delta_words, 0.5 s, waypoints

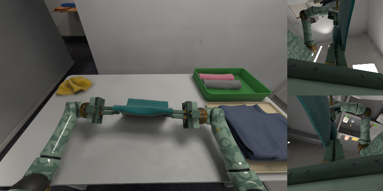R 102 383 275, -99 -15 -3, -4 48 -88, 4. L -115 383 290, 98 -15 -14, 4 -50 87, 4. Base. Head 0 45. Camera 522, 0 71 71, 100 0 0

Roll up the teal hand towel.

R down 4 near 1 tipaway 13 ccw 1 tipright 1 close 4 L right 1 down 5 near 1 tipaway 13 cw 1 open 2 B500500500 E500500
